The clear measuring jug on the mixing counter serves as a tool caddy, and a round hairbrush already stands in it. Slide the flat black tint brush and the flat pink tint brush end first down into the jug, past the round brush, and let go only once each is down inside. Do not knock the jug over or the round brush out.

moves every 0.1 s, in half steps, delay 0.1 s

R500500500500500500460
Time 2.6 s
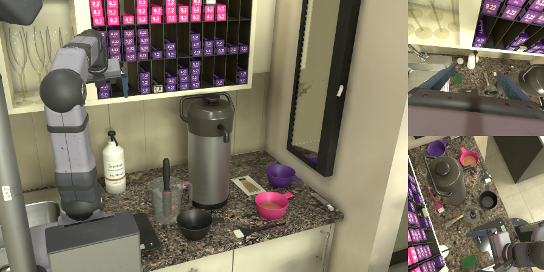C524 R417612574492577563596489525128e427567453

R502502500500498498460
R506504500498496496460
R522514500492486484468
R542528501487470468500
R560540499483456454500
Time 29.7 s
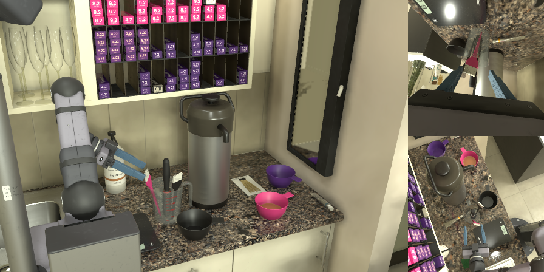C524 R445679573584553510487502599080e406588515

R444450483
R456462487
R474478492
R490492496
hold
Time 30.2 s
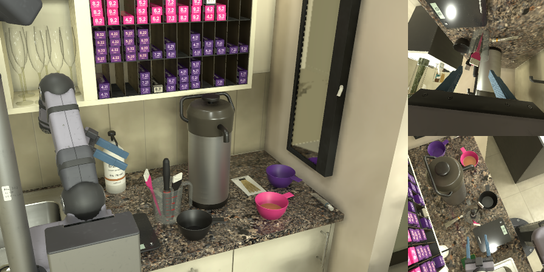C524 R432668569584553510487502599080e402584509

hold
hold
hold
hold
hold
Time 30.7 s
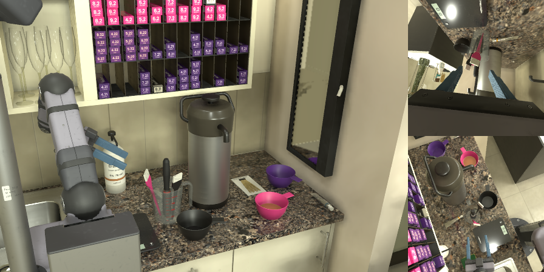C524 R432668569584553510487502599080e402584509

hold
hold
hold
hold
hold
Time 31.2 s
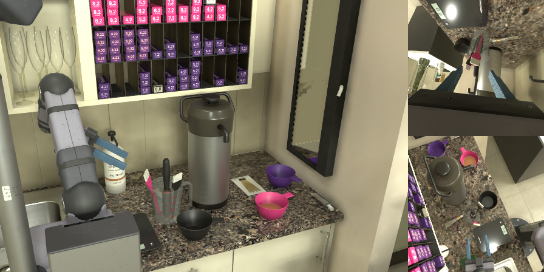C524 R432668569584553510487502599080e402584509

done
